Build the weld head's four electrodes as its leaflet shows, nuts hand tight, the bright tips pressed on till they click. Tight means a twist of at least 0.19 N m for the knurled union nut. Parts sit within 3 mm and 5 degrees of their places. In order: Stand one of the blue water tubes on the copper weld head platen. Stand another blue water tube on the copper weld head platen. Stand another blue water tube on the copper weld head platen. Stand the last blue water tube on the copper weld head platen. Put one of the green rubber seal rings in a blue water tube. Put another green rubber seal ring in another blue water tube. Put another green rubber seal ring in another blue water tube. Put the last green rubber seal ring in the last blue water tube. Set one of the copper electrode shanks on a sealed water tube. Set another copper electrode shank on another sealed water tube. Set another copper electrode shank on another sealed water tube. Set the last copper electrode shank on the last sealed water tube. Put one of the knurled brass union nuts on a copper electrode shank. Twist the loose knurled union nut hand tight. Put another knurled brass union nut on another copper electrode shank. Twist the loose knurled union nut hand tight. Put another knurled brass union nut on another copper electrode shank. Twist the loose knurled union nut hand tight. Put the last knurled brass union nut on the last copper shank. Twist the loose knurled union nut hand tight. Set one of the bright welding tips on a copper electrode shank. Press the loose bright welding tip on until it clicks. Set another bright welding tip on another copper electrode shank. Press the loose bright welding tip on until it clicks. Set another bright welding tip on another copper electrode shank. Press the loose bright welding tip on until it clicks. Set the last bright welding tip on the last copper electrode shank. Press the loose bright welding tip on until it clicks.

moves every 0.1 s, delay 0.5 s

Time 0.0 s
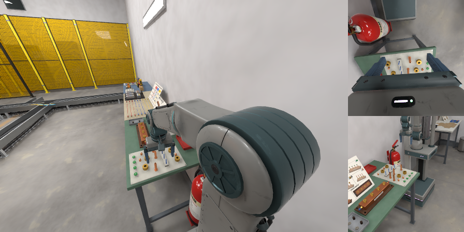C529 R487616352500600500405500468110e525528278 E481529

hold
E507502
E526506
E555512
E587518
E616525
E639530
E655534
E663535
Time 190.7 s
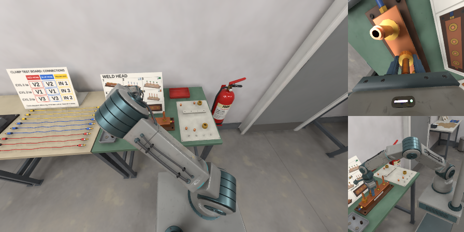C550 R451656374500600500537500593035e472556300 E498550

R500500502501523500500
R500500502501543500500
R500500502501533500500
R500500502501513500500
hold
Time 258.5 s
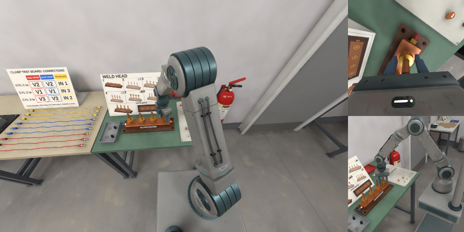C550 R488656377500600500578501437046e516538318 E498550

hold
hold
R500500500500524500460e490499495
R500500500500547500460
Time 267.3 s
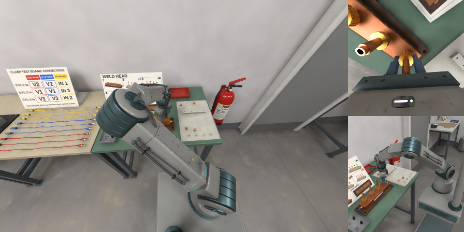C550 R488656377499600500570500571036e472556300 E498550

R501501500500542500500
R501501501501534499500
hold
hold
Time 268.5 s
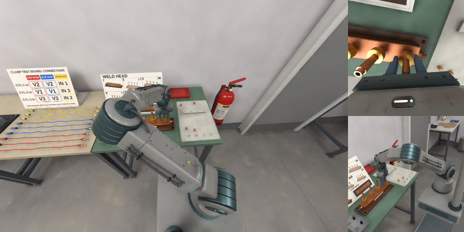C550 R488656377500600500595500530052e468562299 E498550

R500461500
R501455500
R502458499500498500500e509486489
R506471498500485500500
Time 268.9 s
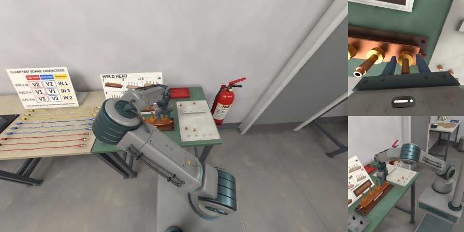C550 R488656377500600500596500529052e468561299 E498550

R515488496499465500500
R523502494499451500500
R526510494500445500500
R525514493500444500478
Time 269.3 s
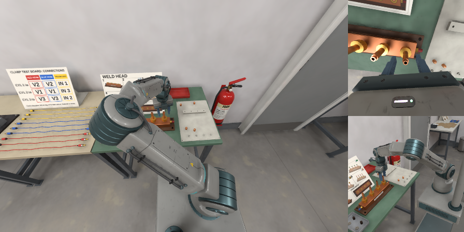C550 R488641377500600501596500529052e471555295 E498550

R525516493500444499500e527483509
R525517493500444499500e526486510
R524518493500444500500e528487511
R525519493499445500500e529489513
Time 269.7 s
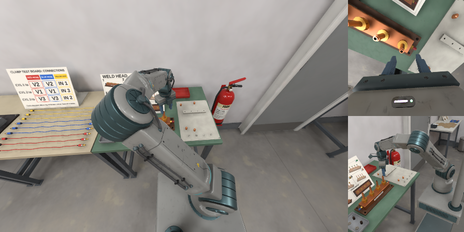C550 R495635375499600500566500575052e483544294 E498550

R526520493499445500500e527492514
R525521493500444500500e525494515
R525522493500444500500e525496516
R524523493500447500500e523498517
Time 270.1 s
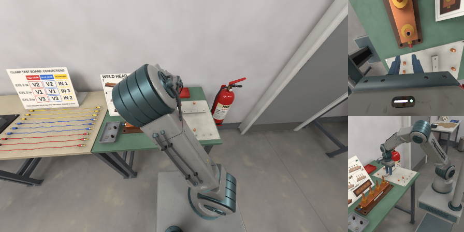C550 R506642372500600500490500599030e495537298 E498550

R521524494500451500500
R517521495500461500500
R511516497500476500500
R505509499500488500500
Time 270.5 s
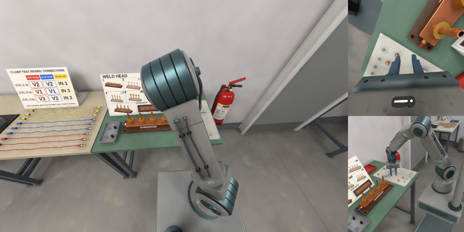C550 R515650369500600500427500568030e504535303 E498550

hold
hold
hold
R500507500
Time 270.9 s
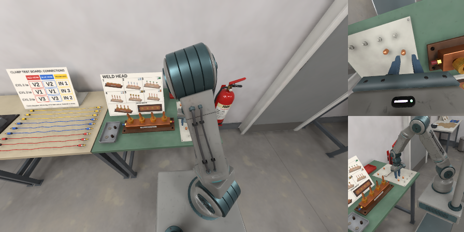C550 R525661367500600501400500500030e513535311 E498550

R500515500
R501518500
R501515500
R500509500
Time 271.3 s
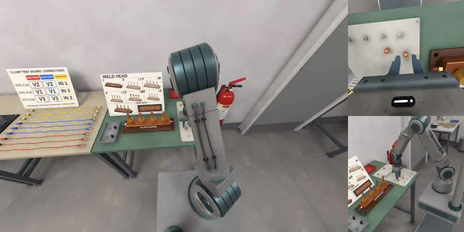C550 R525662366500600500400500494030e514535312 E498550

R500505500
hold
hold
hold
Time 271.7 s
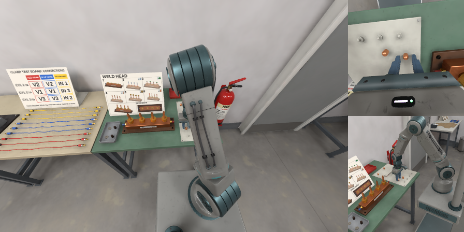C550 R525667366500600500400500494030e513538316 E498550

R500500500500500500470
hold
hold
hold
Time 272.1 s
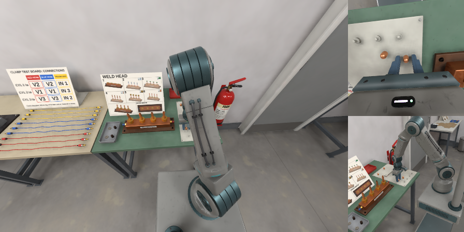C550 R526670367500600501400500494030e513539318 E498550

R500495500
R499487500
R495474500
R488461501
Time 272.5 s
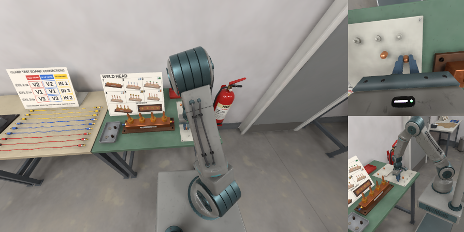C550 R526670367500600501400500494015e513539318 E498550

R477456502
R467458503
R459464504e492493476
R454469504e489497482
R450473504e488500487
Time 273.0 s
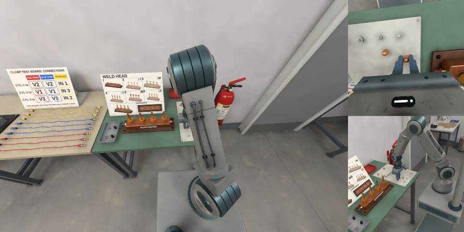C550 R524662367500600501400500494015e514534310 E498550

R449477505e487502492
R448480505e484504495
R447483505e482506498
R446485504e480509500
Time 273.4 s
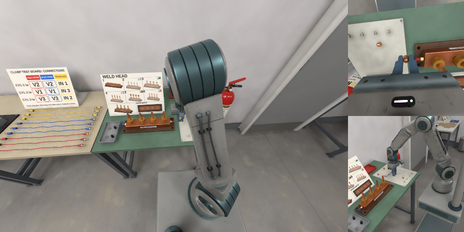C550 R509645368500600501400500494015e511531299 E498550

R446487504e478511501
R445489504e476513503
R445490505e475515505
R445493506e474518507
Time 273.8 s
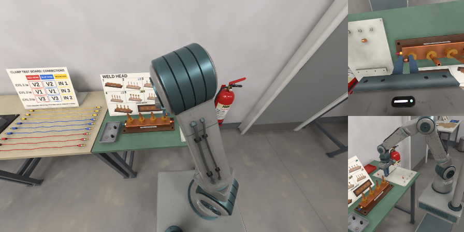C550 R487635370500600500400500494015e504532296 E498550

R444495505e473521508
R446498504e473523509
R451502504e475524510
R462506504e480521509
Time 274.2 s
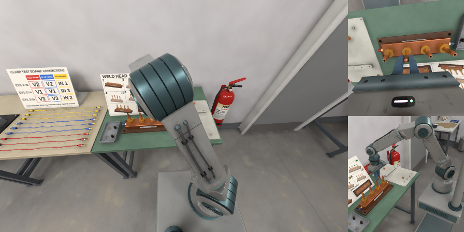C550 R467630372500600500400500494015e497536297 E498550

R477508503
R489507501
hold
hold
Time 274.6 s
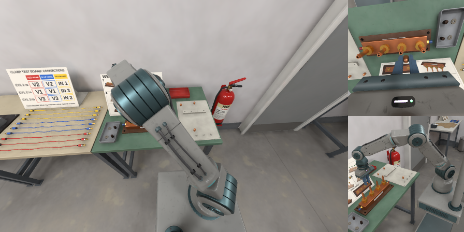C550 R443628374500600500400500494015e485545301 E498550

hold
hold
hold
R501505496
